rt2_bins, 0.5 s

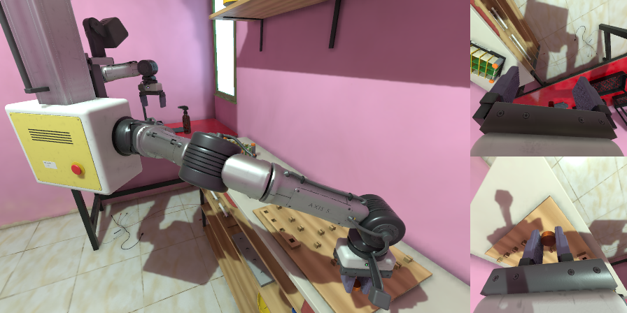R -161 -845 102, 0 0 -100, -17 99 0, 24. L 448 12 336, 0 0 -100, 0 100 0, 94. Base. Camera -543 -677 557, 88 23 -41, 25 -97 -1

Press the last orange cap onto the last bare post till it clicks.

0 199 159 152 128 127 123 255 128 128 128 128 128 128 0 128 128 128
